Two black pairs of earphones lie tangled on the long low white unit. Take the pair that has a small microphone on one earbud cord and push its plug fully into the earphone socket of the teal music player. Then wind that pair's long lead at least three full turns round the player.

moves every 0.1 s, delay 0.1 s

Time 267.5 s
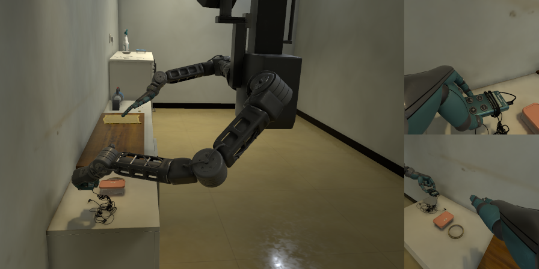C516 R438608695519590461410500457030t555604574i527644596m504654602r482645597e532547757 L401644574499579561600500502025t516480624i516425626m506455562r490457555e513602519

hold
hold
hold
hold
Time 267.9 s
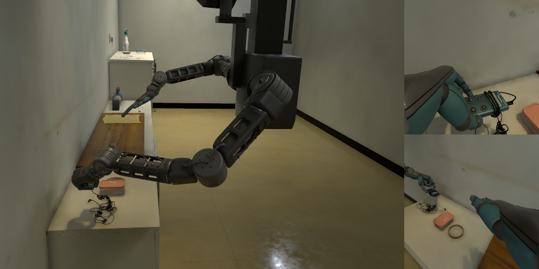C516 R438608695519590461410500457030t555604574i527644596m504654602r482645597e532547757 L401644574499579561600500502025t516480624i516425626m506455562r490457555e513602519

hold
hold
hold
hold
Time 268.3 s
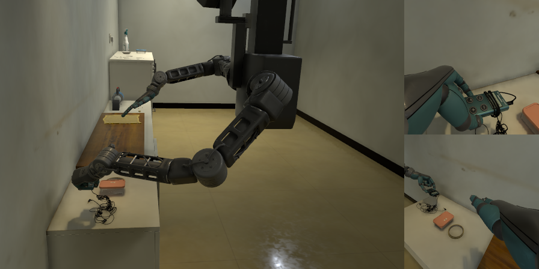C516 R438608695519590461410500457030t555604574i527644596m504654602r482645597e532547757 L401644574499579561600500502025t516480624i516425626m506455562r490457555e513602519

hold
hold
hold
hold
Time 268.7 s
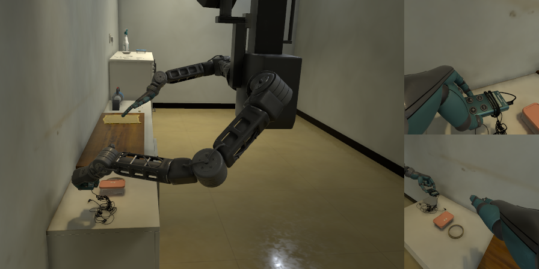C516 R438608695519590461410500457030t555604574i527644596m504654602r482645597e532547757 L401644574499579561600500502025t516480624i516425626m506455562r490457555e513602519

hold
hold
hold
hold
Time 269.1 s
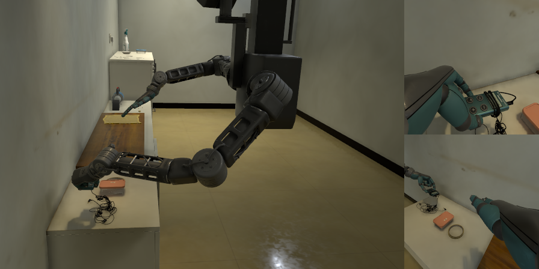C516 R438608695519590461410500457030t555604574i527644596m504654602r482645597e532547757 L401644574499579561600500502025t516480624i516425626m506455562r490457555e513602519

hold
hold
L508501502
L517503504500499500500
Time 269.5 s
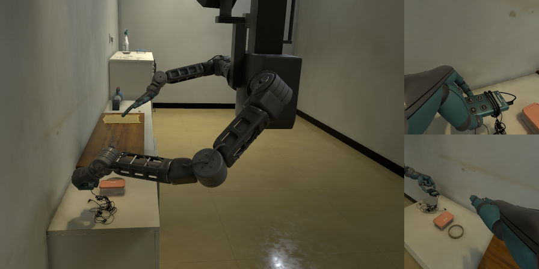C516 R438608695519590461410500457030t555604574i527644596m504654602r482645597e532547757 L401644574499579561600500502025t516480624i516425626m506455562r490457555e513602519

L527506505501498499500
L533507506501497499500
L535509507501497500500e527510485
L533511508501497500500e527509487
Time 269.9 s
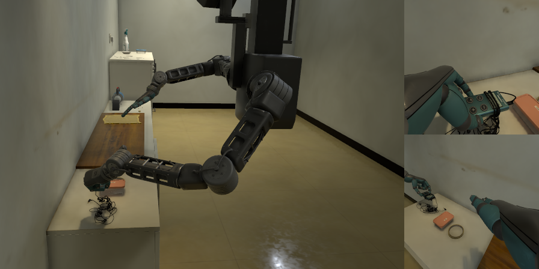C516 R438608695519590461410500457030t555604574i527644596m504654602r482645597e532547757 L414647577497579561600500506025t516480624i516425626m506455562r490457555e524607513

L531515507501496500500
L530519507500496500500
L529522507500496500500
L527523507500496500500
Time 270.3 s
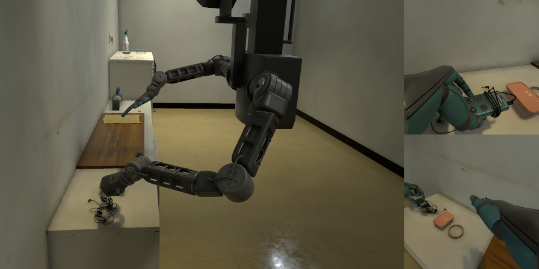C516 R438608695519590461410500457030t555604574i527644596m504654602r482645597e532547757 L427655581493579561599500512025t516480624i516425626m506455562r490457555e535612511

L524526505500496500500
L519528505500496500500
L512526503
L506521502499499499500
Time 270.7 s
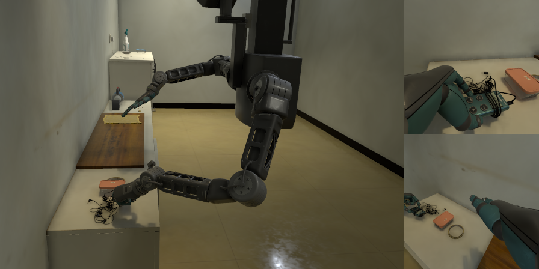C516 R438608695519590461410500457030t555604574i527644596m504654602r482645597e532548757 L435666583490579561599500517025t516480624i516425626m506455562r490457555e544617514

L501514500
L499510500499499500500
L500507500
L501506500
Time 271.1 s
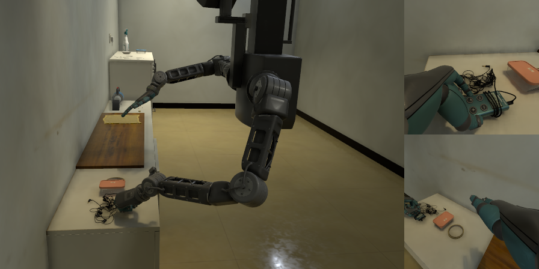C516 R438608695519590461410500457030t555604574i527644596m504654602r482645597e532547757 L435671583490580560598499518025t516480624i516425626m506455562r490457555e544618516

hold
hold
L499500500
hold
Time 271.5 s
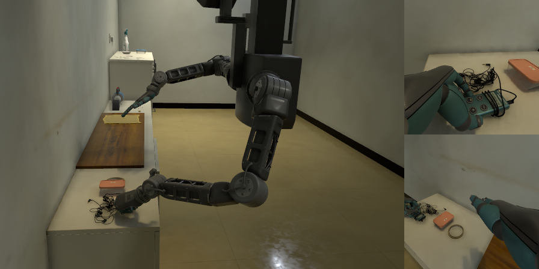C516 R438608695519590461410500457030t555604574i527644596m504654602r482645597e532547757 L435672583490580560598499518025t516480624i516425626m506455562r490457555e544618517

hold
hold
hold
L500501500
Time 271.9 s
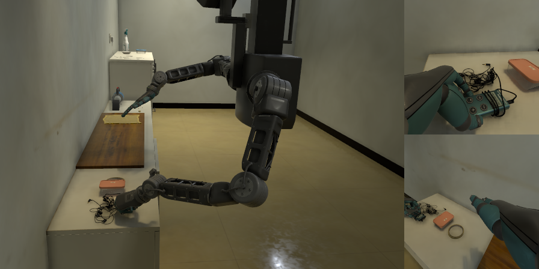C516 R438608695519590461410500457030t555604574i527644596m504654602r482645597e532547757 L435672583490580560598499518025t516480624i516425626m506455562r490457555e544618517

L500502500
hold
hold
L500502500t502480496i502521495
Lt500493499i500507499
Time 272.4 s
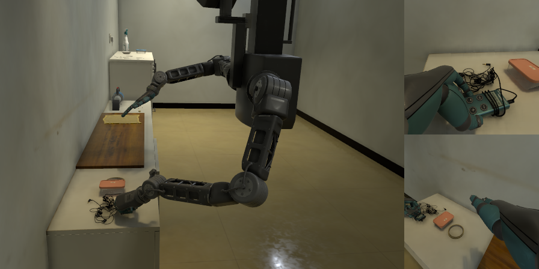C516 R438608695519590461410500457030t555604574i527644596m504654602r482645597e532547757 L435672583489580560598500518025t516480624i516425626m506455562r490457555e544618517

Lt500501500i500499500
Lt500503500i500497500
Lt500504500i500495500
Lt499511500i499489500m500501505r500502505
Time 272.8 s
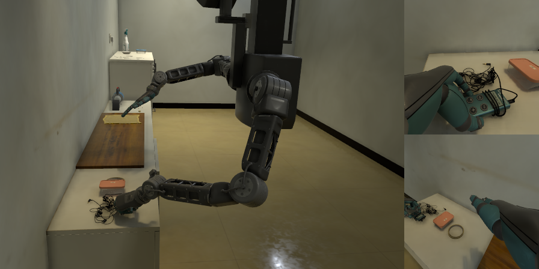C516 R438608695519590461410500457030t555604574i527644596m504654602r482645597e532548757 L435673583489580560598500518030t516484625i516423626m506455562r490457555e544618517

Lt499509500i499488500m500502507r500501506
Lt499505499i499489499m500502508r500500507
Lt500501500i499492499m500500506r500501506
L500500500t500499500m500499505
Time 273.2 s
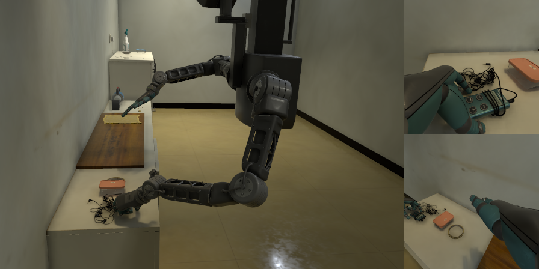C516 R438608695519590461410500457030t555604574i527644596m504654602r482645597e532547757 L435673583489580560598500518042t515491624i516412625m506457570r490458562e544618517

Li499498499r500501503
Li499500500
Li499502500m500500501r500500501
Li500503501
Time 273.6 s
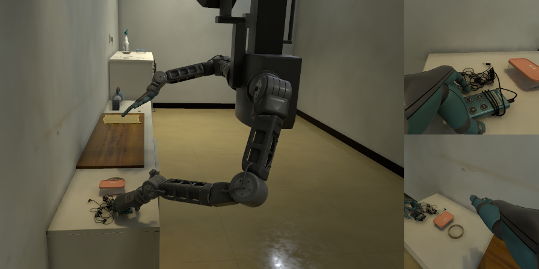C516 R438608695519590461410500457030t555604574i527644596m504654602r482645597e532547757 L435672583489580560598500518043t515491624i514409625m506456574r490460566e544618517

Li500504501
L501498500i500504501
L501489496i500504500
L501476491i500504500
L501462486i500502500
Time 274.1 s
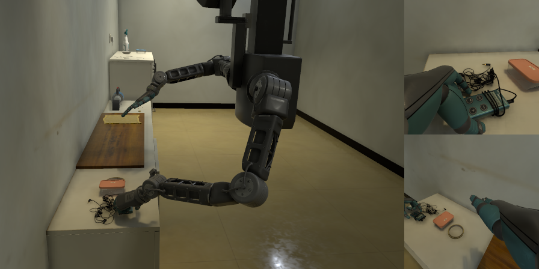C516 R438608695519590461410500457030t555604574i527644596m504654602r482645597e532548757 L435671582489580560598500518041t515491624i515414626m506456574r490460566e544618516

L502451482
L504447482499500500500e501482474
L506449484498499499500e500483476
L514460490493495496500e502491487
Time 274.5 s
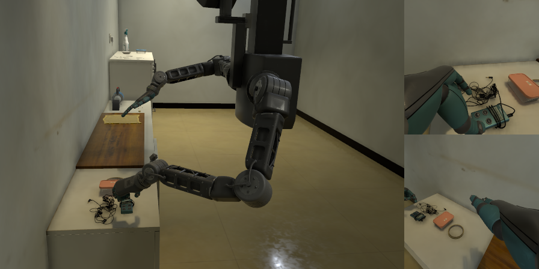C516 R438608695519590461410500457030t555604574i527644596m504654602r482645597e532547757 L437650575489580559598500518040t515491624i515416626m506456574r490460566e546611505

L521471496489490494500e504499498
L526482501486487494500e502504505
L526489502485486493500
L525492502485486493500
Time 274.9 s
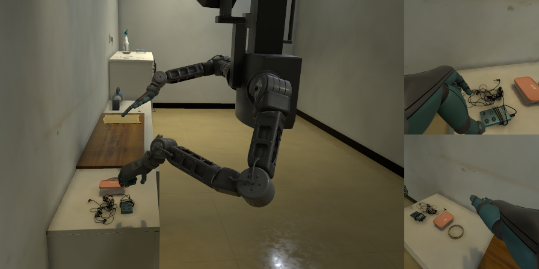C516 R438608695519590461410500457030t555604574i527644596m504654602r482645597e532548757 L446639573488589544594496533040t515491624i515416626m506456574r490460566e547612505

L524492502485487493500
L524493502485487493500
L525492502485487493500
L525492503485487493500
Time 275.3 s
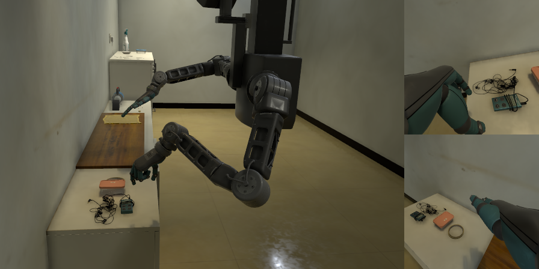C516 R438608695519590461410500457030t555604574i527644596m504654602r482645597e532548757 L456636572491597523586496552040t515491624i515416626m506456574r490460566e542615512

L524494503485487493500
L517496502489490495500
L510497503493495497500
L503495509497499500500e516523543
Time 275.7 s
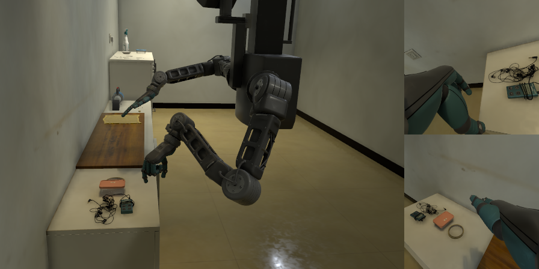C516 R438608695519590461410500457030t555604574i527644596m504654602r482645597e532548757 L465633573497600505576499565040t515491624i515416626m506456574r490460566e537617518

L504497505497498499500e546540580
L508503499497496496500e546530572
L508505497497497497500e523510534
hold
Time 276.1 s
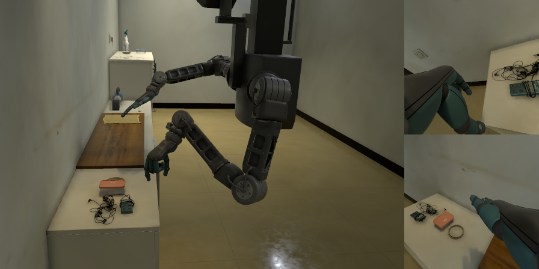C516 R438608695519590461410500457030t555604574i527644596m504654602r482645597e532548757 L467632574500600502574499567040t515491624i515416626m506456574r490460566e549628541

hold
L498500497
hold
hold
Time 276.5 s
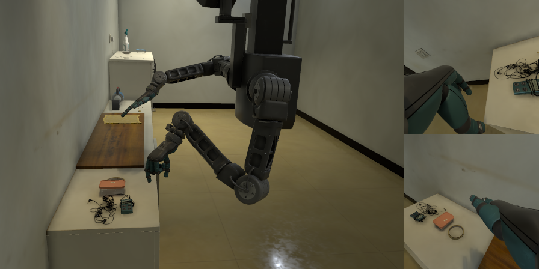C516 R438608694519590460410500457030t555604574i527644596m504654602r482645597e532547757 L466633572500600500573500568040t515491624i515416626m506456574r490460566e551628542

L500500501
hold
hold
hold
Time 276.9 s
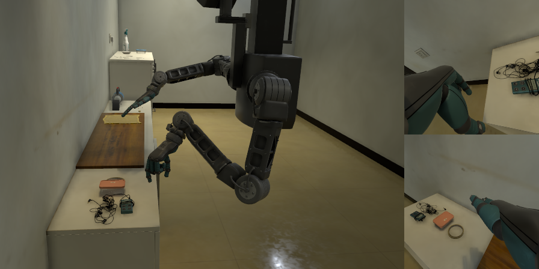C516 R438608695519590461410500457030t555604574i527644596m504654602r482645597e532547757 L467633573500600500573500568040t515491624i515416626m506456574r490460566e551628542

hold
hold
hold
hold
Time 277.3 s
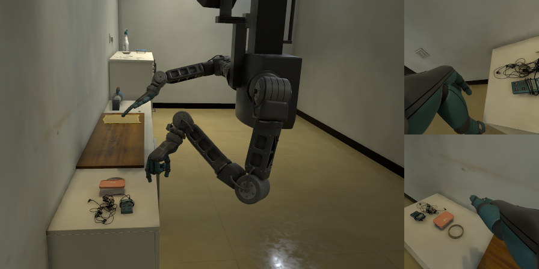C516 R438608695519590461410500457030t555604574i527644596m504654602r482645597e532547757 L467633573500600500573500568040t515491624i515416626m506456574r490460566e551628542

hold
hold
hold
hold
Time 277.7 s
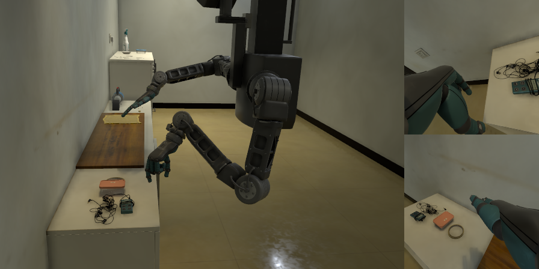C516 R438608695519590461410500457030t555604574i527644596m504654602r482645597e532547757 L467633573500600500573500568040t515491624i515416626m506456574r490460566e551628542

done
